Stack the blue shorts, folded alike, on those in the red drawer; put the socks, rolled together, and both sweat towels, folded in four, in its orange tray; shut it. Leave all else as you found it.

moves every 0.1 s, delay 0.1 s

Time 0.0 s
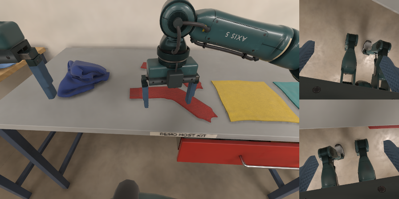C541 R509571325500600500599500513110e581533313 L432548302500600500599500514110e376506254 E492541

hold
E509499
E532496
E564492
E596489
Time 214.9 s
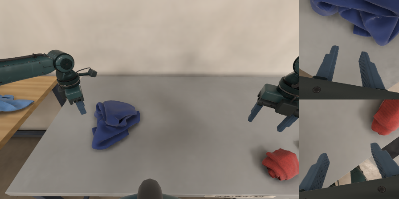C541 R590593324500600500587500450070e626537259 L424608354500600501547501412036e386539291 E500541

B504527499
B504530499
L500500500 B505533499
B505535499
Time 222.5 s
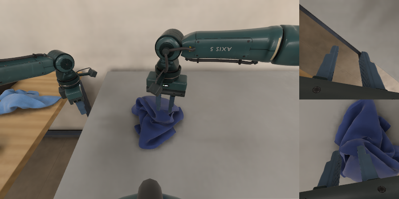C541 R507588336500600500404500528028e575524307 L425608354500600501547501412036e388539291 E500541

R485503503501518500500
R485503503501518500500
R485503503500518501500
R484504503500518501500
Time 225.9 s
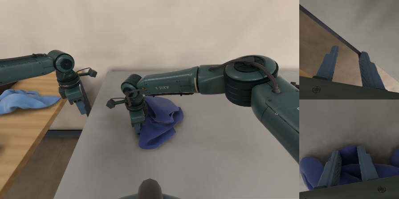C541 R484623342500600500475500597028e547542311 L425608354500600501547501412036e388539291 E500541

R500505500
R501504500
R500504500
R500504500
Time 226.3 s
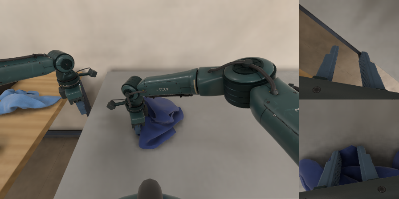C541 R484625343500600500475500597028e546543311 L425608354500600501547501412036e388539291 E500541

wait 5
R501503500
hold
hold
R500503500500500500490
R500503500500500500490
R500503500500500500490
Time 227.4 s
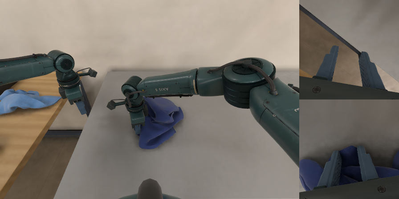C541 R484625343500600500475500597022e546544311 L425608354500600501547501412036e388539291 E500541

R501503500500500500494
hold
hold
hold
hold
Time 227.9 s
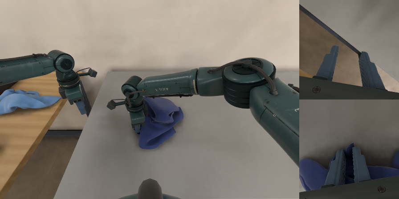C541 R484625343500600500475500597013e546544311 L425608354500600501547501412036e388539291 E500541

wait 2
R500503500500500499493
R500503500500500499493
R500503500500500500495
hold
R501504500
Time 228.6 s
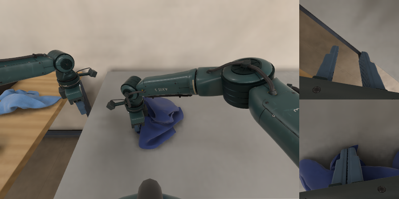C541 R483625343500600500475500597000e546543311 L425608354500600501547501412036e388539291 E500541

hold
R501503500
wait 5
R501504500
hold
hold
R501503500
hold
hold
hold
R501504500
hold
hold
R501503500
hold
hold
R501504500
hold
R501503500
hold
hold
hold
R501504500
hold
hold
R501503500
hold
hold
hold
R501504500
hold
hold
R501503500
hold
hold
R501504500
hold
R501503500
hold
hold
hold
R501504500
hold
hold
R501503500
hold
hold
hold
R501504500
hold
hold
R500498500499500500540 L501500501500500500510
R500491499499499500540 L501500501499499500500
R500484499500498500540 L501499501
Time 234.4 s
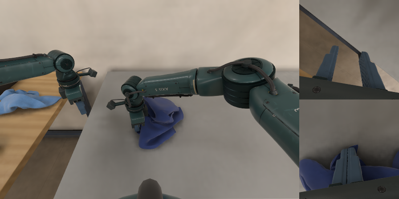C541 R484624342500600499475501597006e546543311 L425608354500600501547500412045e388539291 E500541

R500478498500497500539 L502499501
R503469497500493500500 L504498502
R506461494500490500500 L507498503
R508457493500488500500 L509497503
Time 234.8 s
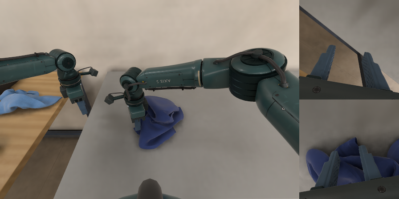C541 R484612341500600500467500594042e551534311 L426607355500600500548500412046e389539292 E500541

R509458492500488499500 L511496504
R511466492500487499500 L512496504
R512475493499486500500 L512497504
R513483494499484500500 L512498504
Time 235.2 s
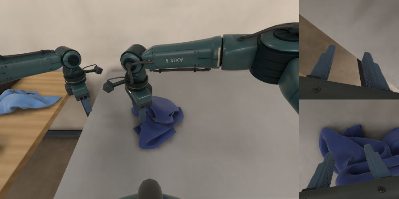C541 R489595338501600500449500586049e558526310 L431606357500600500547500412046e393539295 E500541

R513487494500482500500 L513498504500499500500
R515490494500482500500 L514498504
R516491495500482500500 L514497504
R518492496500481500500 L515497504
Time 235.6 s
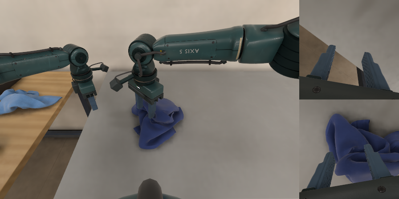C541 R496589335500600500425500567049e565523309 L438605359500600500548500412046e397538298 E500541

R519493496500481499500 L516497504
R520493495500482499500 L517498504500499500500
R521494495499482500500 L517498504
R522494496499481500500 L518498503
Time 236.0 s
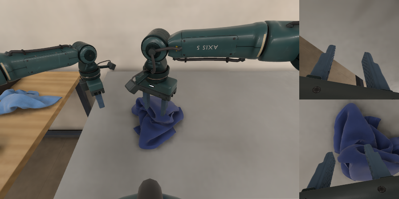C541 R504586333501600500411501546049e574522306 L444604361500600500549500413046e402538301 E500541

R523495496500481500500 L518497503e514495507
R523495496500482500500 L518497504
R524495496500482500500 L518497504
R524495496500482500500e520497491 L518498504500499500500
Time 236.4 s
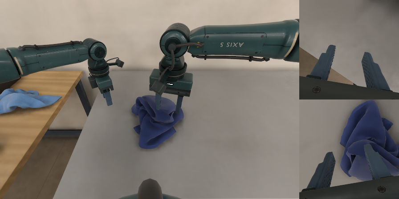C541 R514583331500600500402500519049e584522303 L452601363500600500549500413046e408536304 E500541

R524496496500482499500 L518499504
R524496496500481499500 L518498504
R523496496500481500500 L518499503
R523496496500482500500 L518499503
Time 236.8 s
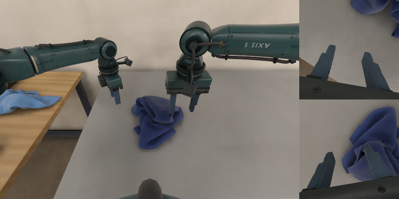C541 R525582329501600501401501490049e594523298 L460601364500600500550500413046e415537307 E500541

R523496496500482500500 L518499503
R522496496500481500500 L517499503500499500500
R521496496500481500500 L516499503
R520495495499482499500 L516501503
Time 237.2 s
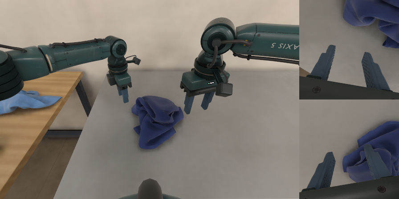C541 R535580328500600501408500461049e602524292 L468601366500600500551500414046e422538309 E500541

R520495495499482499500 L516504503
R519495496500481500500 L515512502
R519495496500481500500 L515520502
R518496496500482500500 L514527502
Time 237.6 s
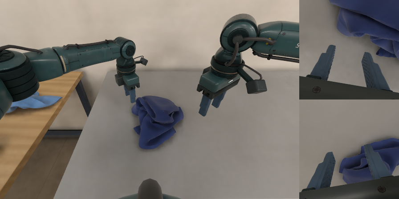C541 R544578326500600501423501437049e609525287 L475605367500600500551500414046e429541310 E500541

R516496496500483500500 L512528502
R510498497500490500500 L508518501
R503499499500497500500
R500500500
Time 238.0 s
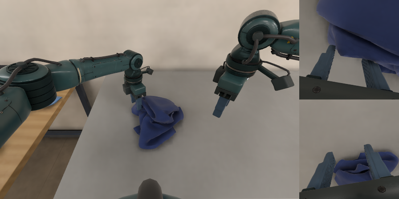C541 R549576324500600501436501423049e612526283 L479614368500600500551500414046e433546310 E500541

hold
hold
hold
L500500501
hold
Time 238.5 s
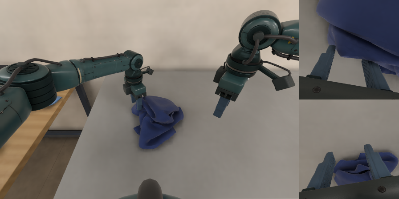C541 R549576324500600501437501423049e612526284 L479614368500600500551500414046e433546310 E500541

hold
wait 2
L498506503
L497511506
L498513505
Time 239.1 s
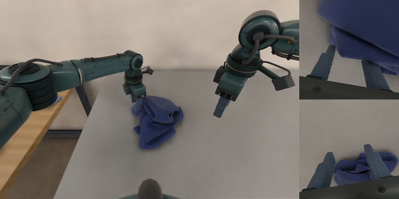C541 R549576324500600501437501423049e612526284 L478615369500600500551500414046e435548310 E500541

L499512503e505504500
Re499496500 L499513502500499500500e505504500
L500513501
L500509500
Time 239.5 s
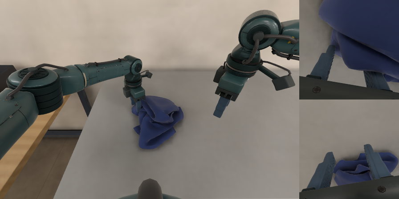C541 R549576324500600501437501423049e612525283 L478621370500600500551500414046e437550310 E500541

hold
hold
hold
L500502500
L500505500500501500500
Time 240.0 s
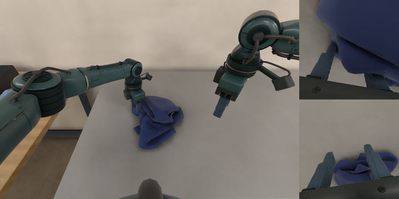C541 R549577324500600501437501423049e612526283 L478623370500600500551500414046e437551310 E500541

L500506500
L500504500
L500503500
L500503500
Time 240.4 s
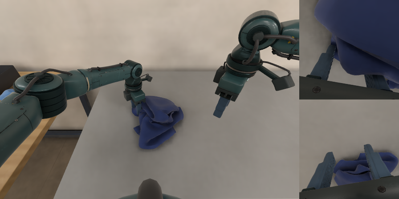C541 R549577324500600501437501423049e612526283 L478624371500600500551500414046e438552310 E500541

L500503500
L500503500
L500504499
hold
L500504500
hold
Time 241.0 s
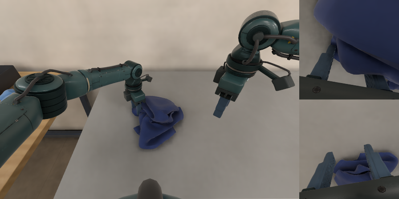C541 R549577324500600501436501423049e612526283 L478625371500600500551500414046e438552310 E500541

hold
hold
L500504499500500500490
L500505499500500500490
L499504500500500500490
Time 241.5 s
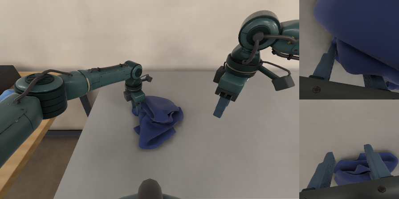C541 R549577324500600501437501423049e612526284 L478625371501600500551500414036e438552310 E500541

L499504500500500501490
L499505500500500501490
hold
hold
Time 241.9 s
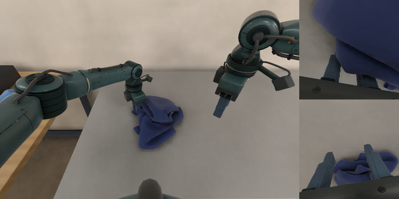C541 R549576324500600501437501423049e612526284 L478625371501600500550500414023e438552310 E500541

L498504500
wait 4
L499505500500500501490
L499505500500500501490
L498504500500500500491
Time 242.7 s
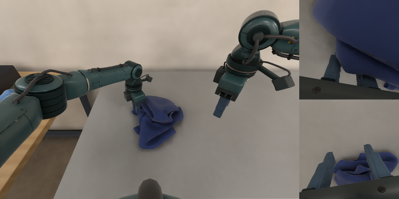C541 R549576324500600501437501423049e612526284 L478625371500600500550500414014e438552310 E500541

L498505501500500500493
L499505501500500501494
L499504500
hold
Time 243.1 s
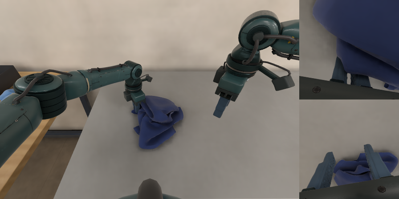C541 R549576324500600501437501423049e612526284 L478624371500600501550500414007e438552310 E500541

L499505500
hold
hold
L499504500
hold
L499505500
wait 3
L499490500499498500500
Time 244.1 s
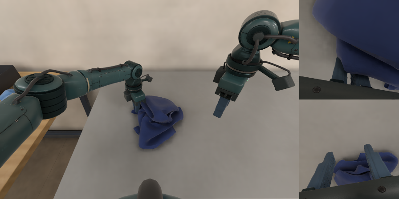C541 R549576324500600501437501423049e612526284 L478624371500600501550500414007e437552310 E500541

L498476499499496501500
L498468499500495501500
L499467499500495500500
L498467499499494500500
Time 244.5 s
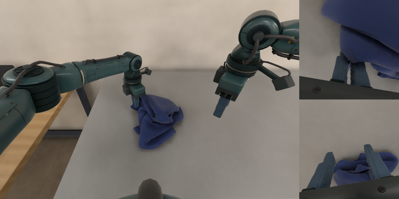C541 R549576324500600501437501423049e612526283 L477612370500600500556500417007e434546311 E500541

L498468499499493500500
L497468498500491500500e493479499
L495467496500489500500
L494468494499489500500
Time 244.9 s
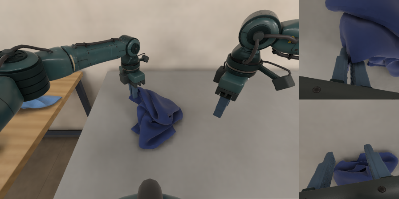C541 R549576324500600501437501423049e612525283 L476598369500600500567500426007e431537310 E500541

L495468494499489500500
L494469493500489501500
L494469492500489500500
L493469492500489500500
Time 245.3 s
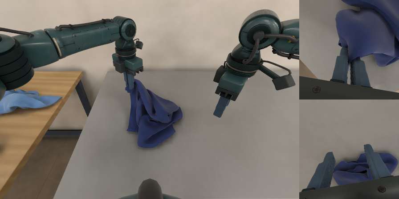C541 R549576324500600501437501423049e612525283 L474584365500600500578500438007e426530309 E500541

L493469492500488500500e490482495
L493469492499488500500e493481495
L493470492499488500500
L493470491500488500500
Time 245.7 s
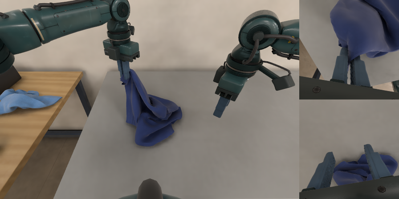C541 R549576324500600501437501423049e612525283 L470570362500600499588500453007e422522306 E500541

L493469490500488500500
L493470489500487500500
L493471489500487500500
L492470489500487500500
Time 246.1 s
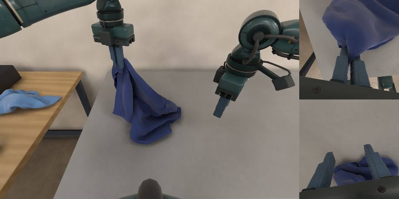C541 R549576324500600501437501423049e612525283 L468557357500600500596500471007e418516303 E500541

L491470488499487500500e493483491
L492471487499488500500e493483490
L492473488500488500500e493486491
L495483492500492500500
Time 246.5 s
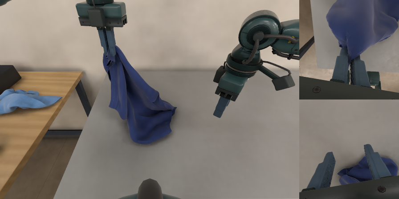C541 R549576324500600501437501423049e612525283 L464544352500600499600500490007e415509299 E500541

hold
hold
hold
hold
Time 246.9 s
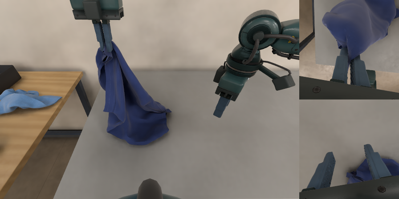C541 R549576324500600501436501423049e612525283 L463543351500600499600500492007e415509299 E500541

hold
hold
hold
hold
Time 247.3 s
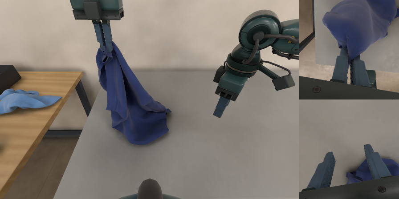C541 R549576324500600501437501423049e612525283 L463543351500600499600500492007e415509299 E500541

hold
hold
hold
hold
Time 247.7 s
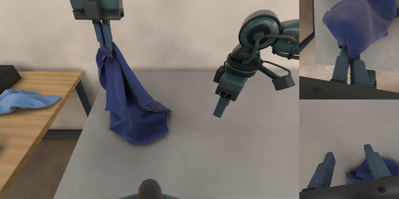C541 R549576324500600501437501423049e612525283 L464543351500600499600500492007e415509299 E500541

hold
hold
hold
hold
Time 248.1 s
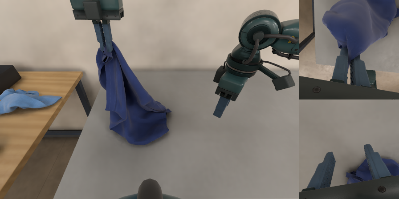C541 R549576324500600501437501423049e612525283 L464543351500600499600500492007e415509299 E500541

hold
hold
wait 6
L500499500
R500497500e499496501 L500496500e500496500
